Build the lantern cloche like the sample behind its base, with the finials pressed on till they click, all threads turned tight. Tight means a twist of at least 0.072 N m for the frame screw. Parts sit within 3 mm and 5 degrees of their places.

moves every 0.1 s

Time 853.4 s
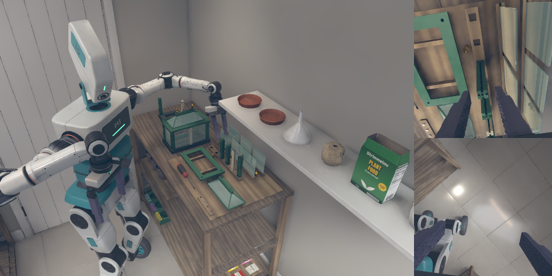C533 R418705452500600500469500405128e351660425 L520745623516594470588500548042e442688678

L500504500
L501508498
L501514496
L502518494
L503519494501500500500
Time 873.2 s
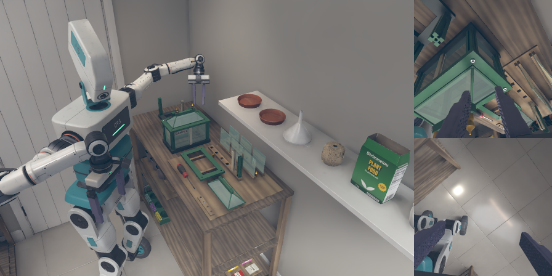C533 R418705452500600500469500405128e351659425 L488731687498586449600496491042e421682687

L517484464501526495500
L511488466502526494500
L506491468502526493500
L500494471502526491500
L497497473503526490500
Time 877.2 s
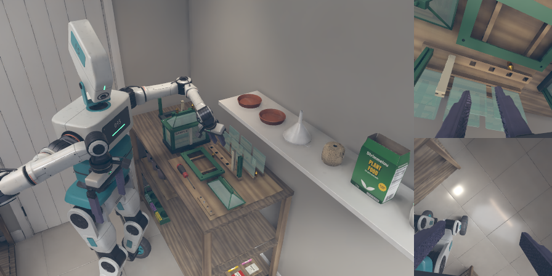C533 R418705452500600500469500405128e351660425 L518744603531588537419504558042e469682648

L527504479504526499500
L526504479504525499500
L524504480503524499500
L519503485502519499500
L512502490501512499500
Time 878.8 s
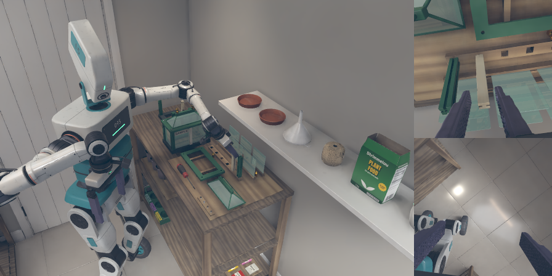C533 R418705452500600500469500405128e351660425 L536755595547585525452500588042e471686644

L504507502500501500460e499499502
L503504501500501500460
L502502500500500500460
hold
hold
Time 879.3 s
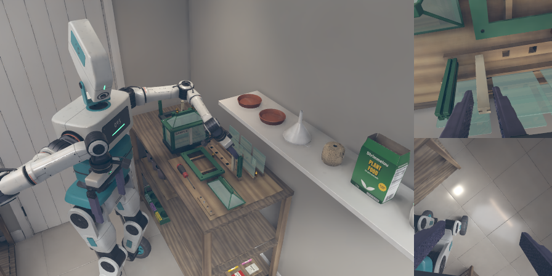C533 R418705452500600500469500405128e351659425 L537757595547585525452500588023e471686643

L499500500500500500477
hold
hold
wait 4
L500495500
L500490500
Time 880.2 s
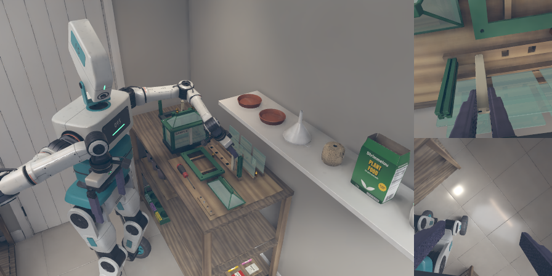C533 R418705452500600500469500405128e351659425 L537756595547585525452500588017e471686644

L500482500
L498477502
L490472509499500500500
L481468518
L471468527499501501500
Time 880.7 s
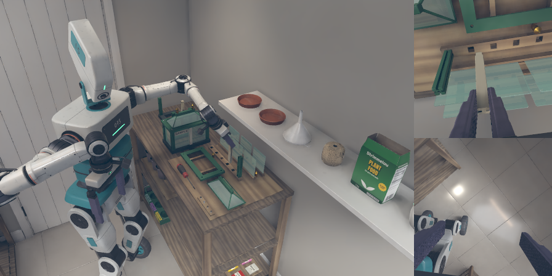C533 R418705452500600500469500405128e351659425 L531742601547585524453501588017e468680650

L464468533
L461469536499501501500
L460469536499501502500
L461469536499501502500
L461468535
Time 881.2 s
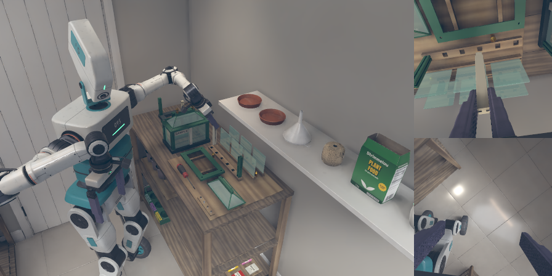C533 R418705452500600500469500405128e351659425 L510725620546586520455503589017e450677672

L461468535500501501500
L461469536499501502500
L460469536499501502500
L461469535499501501500
L467474530500501501500
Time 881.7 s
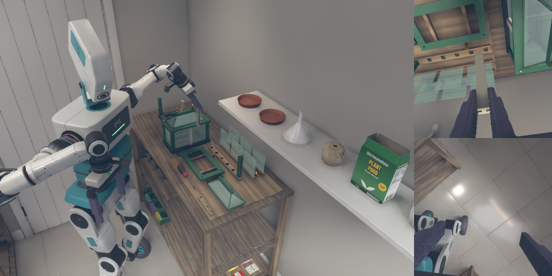C533 R418705452500600500469500405128e351659425 L488708638546587517458505591017e427680686

L473478525500501501500e478511507
L476480523e482510505
Re499500500 L479483521499499501500e480503505
L482486518e479495506
Re500498501 L484488517500499501500e478493504
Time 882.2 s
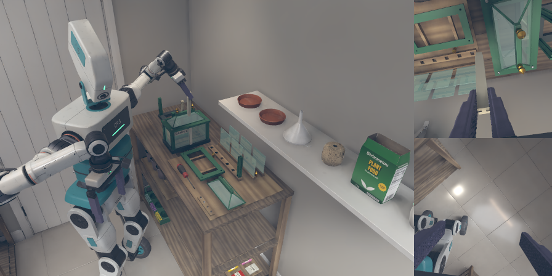C533 R418705452500600500469500405128e351659425 L476698649545588516458505591017e414683689

Re499499501 L485488516500499501500e477492504
L484488519500497501500e475492502
L480485531501491500500e464488502
L476484544502484500500e454483500
L478488548503479500500e453475495
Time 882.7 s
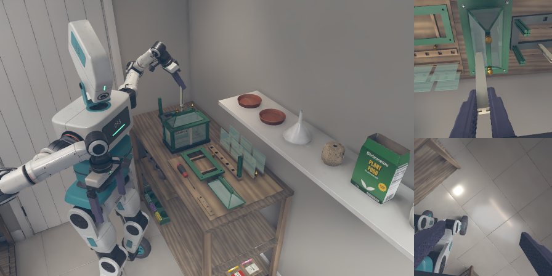C533 R418705452500600500469500405128e351659425 L465691666540588525443503582017e396677690

L485495546504475500500e457470492
L492500542504473500500e467463488
Re501504499 L496502536504475500500e477461487
L498502521503485500500e488474490
L499501507501495499500
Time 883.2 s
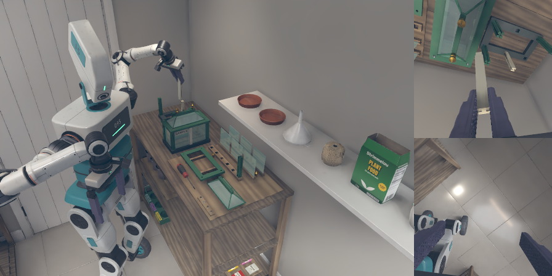C533 R418705452500600500469500405128e351660425 L462691684526586543416499554017e381660684

L500500501500499499500
hold
L500501502500498500500
L500504513502488500500e500481493
L500507525503478500500e506473491
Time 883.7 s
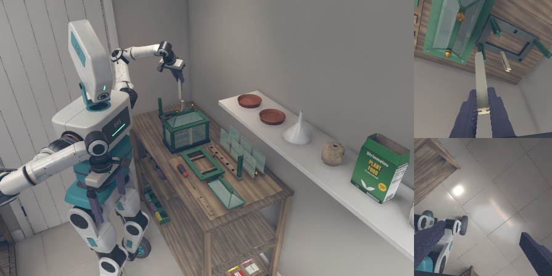C533 R418705452500600500469500405128e351660425 L461692688521585548409498542017e380657683

L500510530504473500500e515477494
L499512529504472500500e518476493
L498513527504472500500e521479494
L496513524503473499500e523486496
L494516522502473499500e522485494
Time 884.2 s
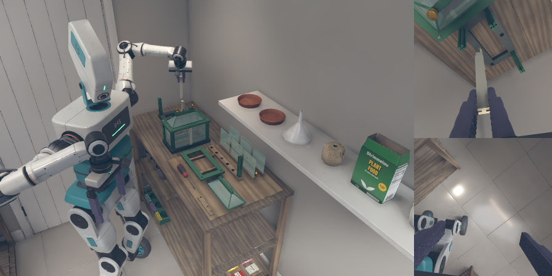C533 R418705452500600500469500405128e351660425 L460700703492582556401497490017e391645680

L492517521502472499500e523488494
L490518518502472499500e524491495
L490520516502472499500e524493496
L489521514502472499500e523498498
L487522512501472499500e522498497
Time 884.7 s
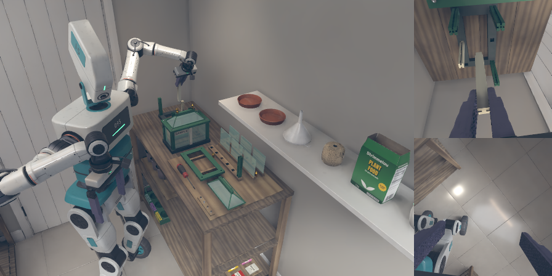C533 R418705452500600500469500405128e351660425 L454711712464581546420499440017e404641678

L486523511500473498500e519502499
L485525509500473498500
L484526507501473498500
L483527506501472499500
L482528505500472498500
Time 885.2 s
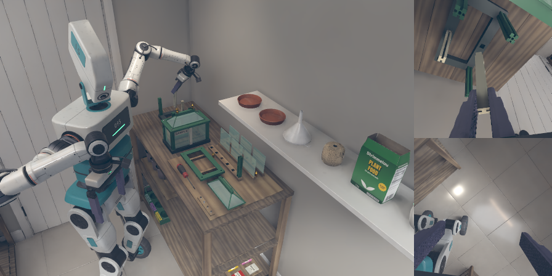C533 R418705452500600500469500405128e351660425 L445725716447582522462501407017e412646680

L482528504500473498500
L483528503500473498500
L483529503500473498500
L483529503500473498500
L484529503500473499500
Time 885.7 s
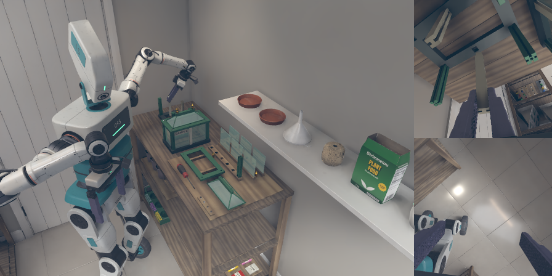C533 R418705452500600500469500405128e351660425 L436741718446584493514501401017e414655684

L485528504500474499500
L486526504501475499500
L489519503501481499500
L493513502500488499500
L497506501500494500500
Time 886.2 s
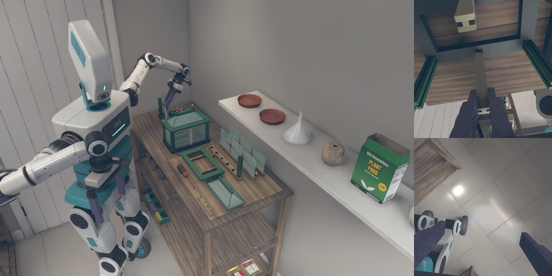C533 R418705452500600500469500405128e351660425 L430752720454585474549500413017e415663686

L499502500
hold
hold
L500499500
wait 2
L500501500500500499500
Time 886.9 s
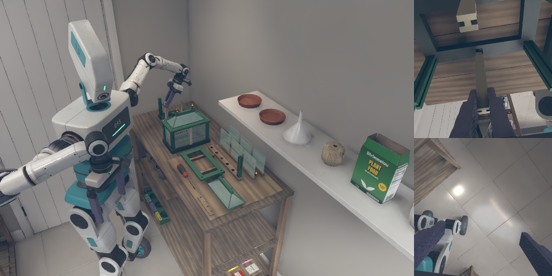C533 R418705452500600500469500405128e351660425 L430752720454585474549500413017e415664686

L501503500
L501504500
L501505500
L500506500
L500506500
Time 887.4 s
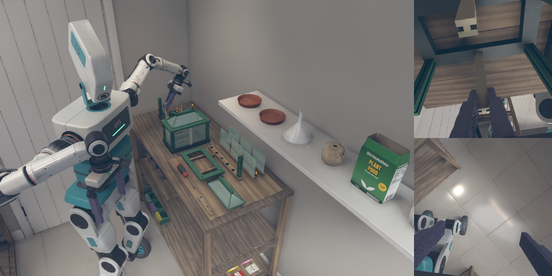C533 R418705452500600500469500405128e351660425 L430755720454585474549500413017e416665686

L500505500
L500505500
L500506500
L500505500
L500503500
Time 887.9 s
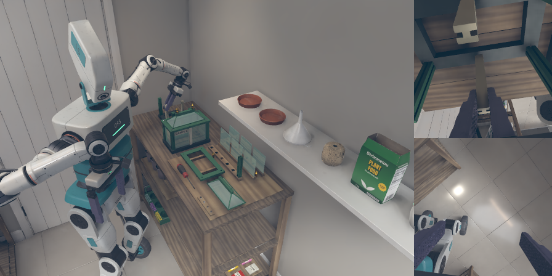C533 R418705452500600500469500405128e351660425 L430758720454585474549500413017e417666687

hold
L500501500
hold
hold
L501500500500500500516
L501499500
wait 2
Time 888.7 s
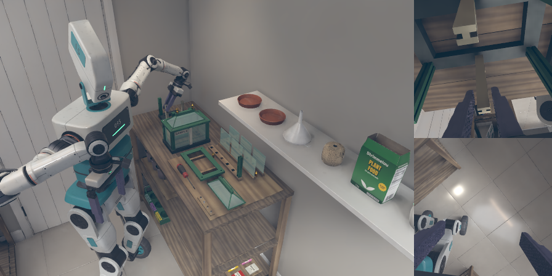C533 R418705452500600500469500405128e351660425 L430758719454585474549500413033e417667687

hold
hold
hold
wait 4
L502496502
L505491503
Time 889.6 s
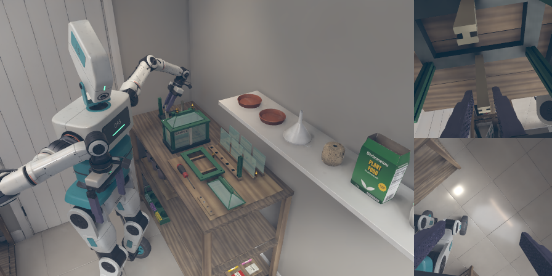C533 R418705452500600500469500405128e351660425 L431757720454585474549500413033e417667687

L508485504
L511479506
L516468508501500498500
L519458508502500495509
L517451505506500489500
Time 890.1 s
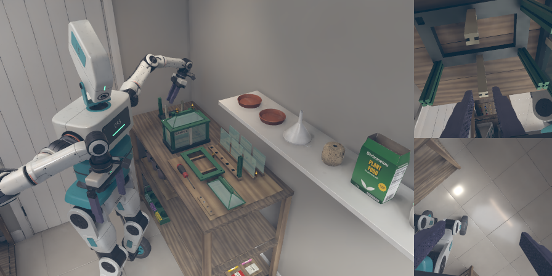C533 R418705452500600500469500405128e351660425 L438742723457587476549500413033e418665686

L513449499509501483500e459453492
L506453492511502478500
L501461488511501476500
L501466483511501475500
L503469480511501475500e426485474
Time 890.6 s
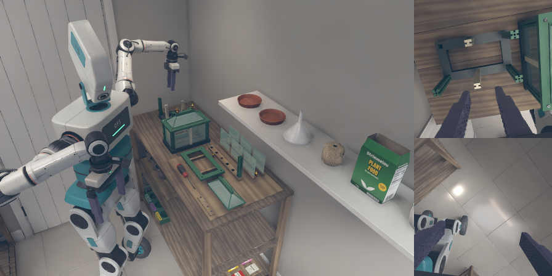C533 R418705452500600500469500405128e351660425 L442719719495600497546500411042e386641676

L505475479509501480500e437507484
L507483479506501485500e451534500
L509487481505502488500e463551510
L511486479505501487500e472555510
L519486466505501486500e481553509
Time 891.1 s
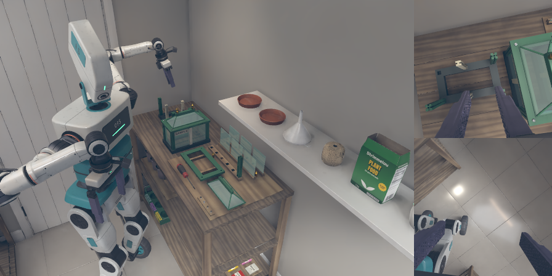C533 R418705452500600500469500405128e351660425 L446708708526596511544499410042e360658674

L527489454505502486500e494553512
L534497448503502489500e515549519
L537503447501502492500e531539522
L538506448500501494500e536518519
L538507448500501495500e538501516
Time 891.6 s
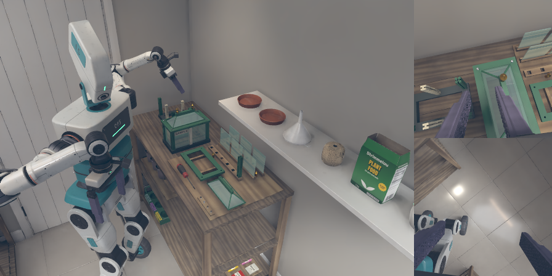C533 R418705452500600500469500405128e351660425 L464707681544588517541497409042e368680684

L537508447500502496500e539487513
L537509447499502496500
L537509448499501496500
L538509448500501495500
L538509448500502495500
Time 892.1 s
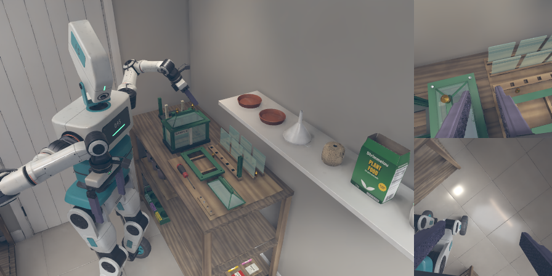C533 R418705452500600500469500405128e351660425 L485711652551584517539494408042e397674690

L537508448500502495500
L537508448500502495500
L538508447499502495500
L538508447499501495500e572524466
L537508447500501495500e563520461
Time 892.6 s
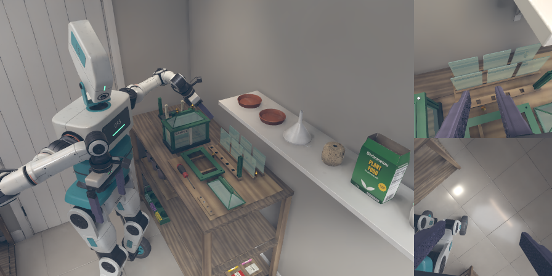C533 R418705452500600500469500405128e351660425 L506716624558580515536491407042e439685680

L536510447501501495500e555518457
L535514448502501495500e547518454
L534519450503500494500e540518451
L532526453504498493500e533512453
L528533456506496492500e529501453
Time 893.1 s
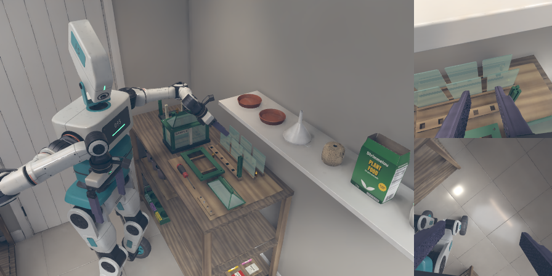C533 R418705452500600500469500405128e351660425 L525725597566573520536492407042e465694654

L525538460507495492500e526491451
L521542466507494492500e522490448
L517542473507493492500e517493448
L512534481506495494500e511496457
L507524489504497496500e506498469
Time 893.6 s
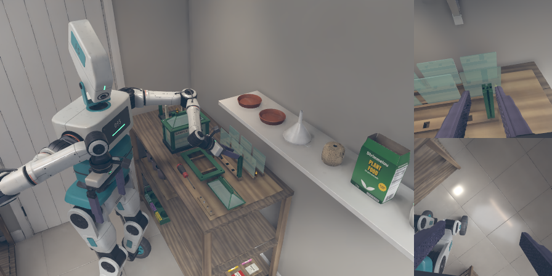C533 R418705451500600500469500405128e351660425 L536745579572559537547499411042e476691627

L503512496502498498500
hold
hold
hold
L502503502
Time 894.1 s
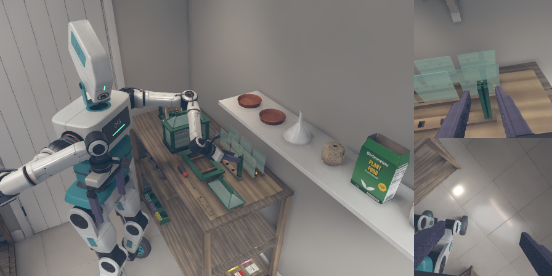C533 R418705452500600500469500405128e351660425 L537748578572557540548500412042e476691623

L506506503e500497501
L510509506e501492498
L513510507501501500500
L514511507
L514510507
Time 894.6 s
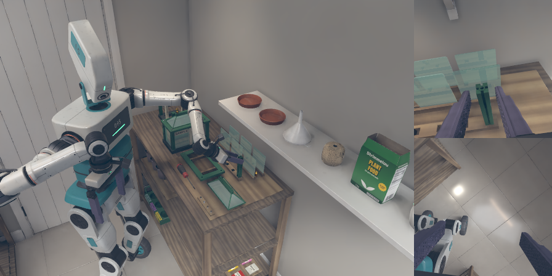C533 R418705452500600500469500405128e351660425 L543753581572557540547501412042e476690623

L510507506
L506505504499500500460
L503503502499500500460
L502502501500500500460
hold
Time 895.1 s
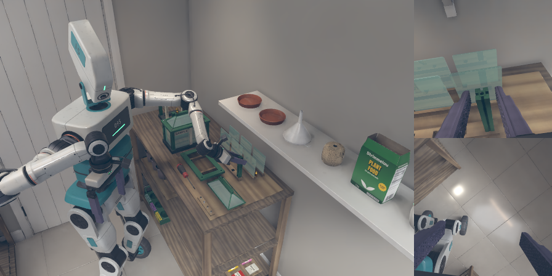C533 R418705452500600500469500405128e351660425 L546756583572557539548500412034e476691624

L500500500500500500466
hold
hold
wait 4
L500495500
L500490500
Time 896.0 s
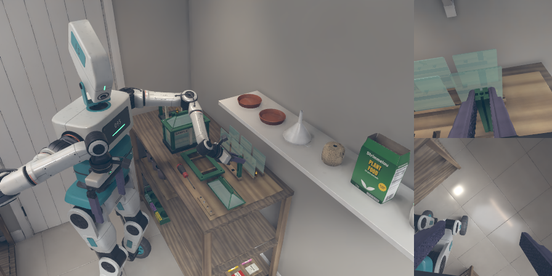C533 R418705452500600500469500405128e351660425 L546755583572557539548500412020e476690624

L500483501
L498478504
L490475519500498500500
L482474537500495500500
L478475547500494500500
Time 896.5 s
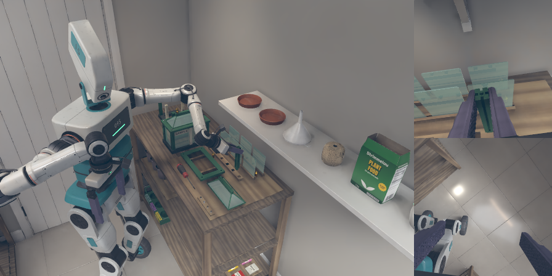C533 R418705451500600500469500405128e351660425 L542743591571557541550500413020e475685634

L476477551501493500500
L475477553501493500500e482487542
L475477554500493500500e478487542
L475478554500493500500
L475479554501493500500
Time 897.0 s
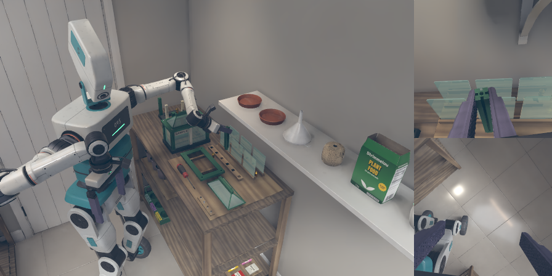C533 R418705452500600500469500405128e351660425 L528731620566557549560500420020e463678658

L476478554501492500500
L476479555500491500500
L476479555500492500500
L476479555501492500500
L477480555501491500500
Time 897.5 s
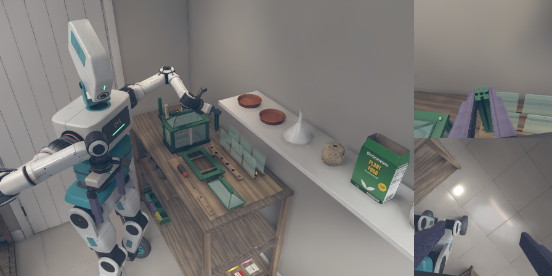C533 R418705452500600500469500405128e351660425 L514719650558557558570500429020e442679678

L477482555500490500500
L476484555500489500500
L476486556501488500500
L475490556501485500500e467514510
L475493556500483500500
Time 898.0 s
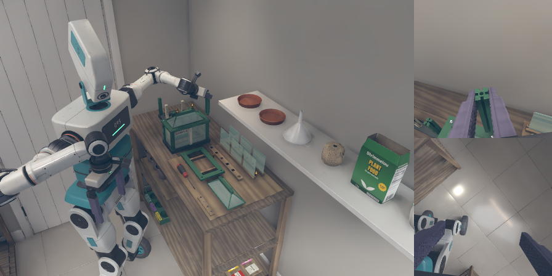C533 R418705452500600500469500405128e351660425 L501711680544557569584500446020e420685688

L475496556500482500500
L474499555501481500500
L474502553501479500500
L475505551500478500500e490498502
L475507550500478500500e493491502
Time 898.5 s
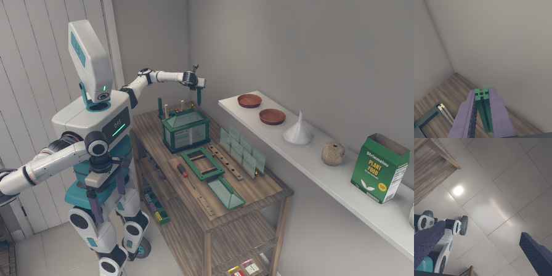C533 R418705452500600500469500405128e351660425 L486712710515558580598500481020e411688690

L474508549500478500500e495487502
Re499500500 L474509548501478500500e497486501
L474511547501478499500e500489499
L473516545500480499500
L471521544500482500500
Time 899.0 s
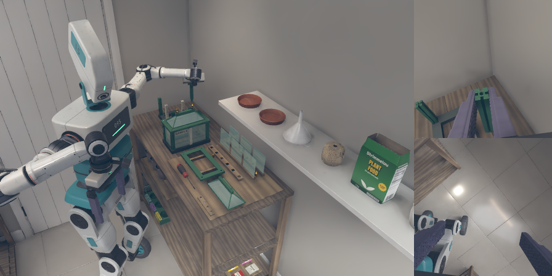C533 R418705452500600500469500405128e351660425 L471718736481558580597500523020e409682690

L468527542500484500500
L467531538500486500500
L467536534500489500500
L467540530500492499500
L467543525500495499500e490503502
